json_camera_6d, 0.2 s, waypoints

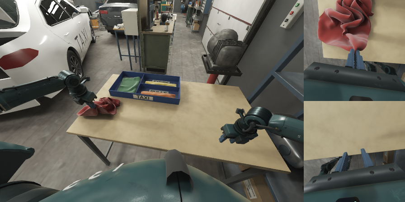R 366 192 537, 2 64 77, 100 5 -7, 40. L -341 29 630, 2 58 81, 95 24 -20, 4. Base. Head 10 45. Camera 627, 0 -71 -71
{"right": {"position": [0.366, 0.192, 0.537], "rotation": [0.083, -0.764, 0.640, 0.996, 0.053, -0.066], "gripper": 0.040}, "left": {"position": [-0.341, 0.029, 0.630], "rotation": [0.308, -0.777, 0.548, 0.951, 0.239, -0.196], "gripper": 0.004}, "base": [0.000, 0.000, 0.000], "head": [0.174, 0.785]}

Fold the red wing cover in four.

{"right": {"position": [0.366, 0.192, 0.537], "rotation": [0.083, -0.764, 0.640, 0.996, 0.053, -0.066], "gripper": 0.040}, "left": {"position": [-0.338, 0.023, 0.622], "rotation": [0.341, -0.769, 0.540, 0.940, 0.262, -0.220], "gripper": 0.002}, "base": [0.000, 0.000, 0.000], "head": [0.174, 0.785]}
